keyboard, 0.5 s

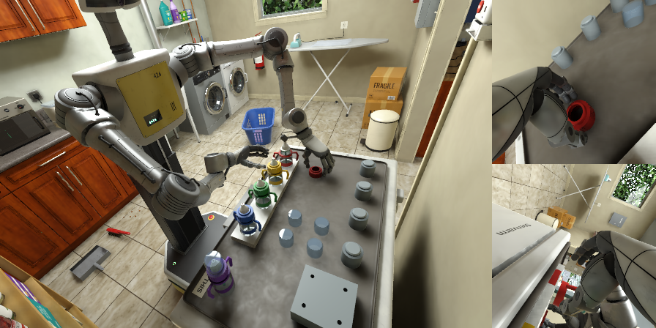R -14 607 818, 94 30 -17, 18 0 98, 78, tips 11 4 134, 25 98 135, 6 98 135, -11 98 131. L 200 625 737, 0 100 0, -72 1 69, 65, tips 12 -10 134, 24 -92 135, 6 -92 135, -12 -92 131. Base. Camera 658, -10 60 80, 99 16 0

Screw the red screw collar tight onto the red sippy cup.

L> f4 x32 thumb 0 -9 0 index 0 8 0 middle 0 6 -1 ring 0 10 0
